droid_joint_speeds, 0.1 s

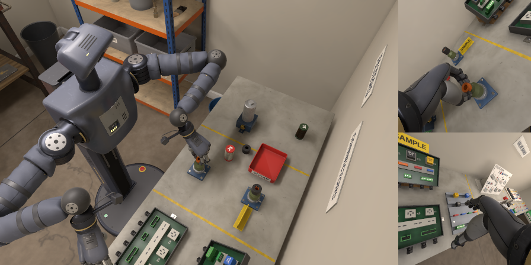R joints 66 89 -47 135 -114 99 -100, 402 -401 237, 0 0 -100, 77 -64 0, 96, tips 15 -12 123, 21 106 124, 4 106 125, -13 107 122, -28 104 102. L joints 93 41 -105 134 44 -80 87, 438 98 105, 4 8 -100, -98 22 -2, 20, tips 15 -28 124, 24 -63 125, 6 -63 125, -10 -43 56, -22 -41 51. Torso joints 730. Base. Camera 738 -434 1141, -29 51 -81, 87 50 0

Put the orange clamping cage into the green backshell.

[0.00, 0.00, 0.00, 0.00, 0.00, 0.00, 0.00, 0.00, 0.000, 0.000, 0.000, 0.000, 0.000, 0.000, 0.000, 0.000, 0.000, 0.000, 0.000, 0.000, 0.000, 0.000, 0.000, 0.00, 0.00, 0.00, 0.00, 0.00, 0.00, 0.00, 0.75, 0.001, 0.016, 0.002, -0.002, -0.014, 0.000, 0.000, -0.014, 0.001, 0.000, 0.000, 0.000, 0.000, 0.000, 0.000, 0.000, 0.000, 0.000, 0.00]
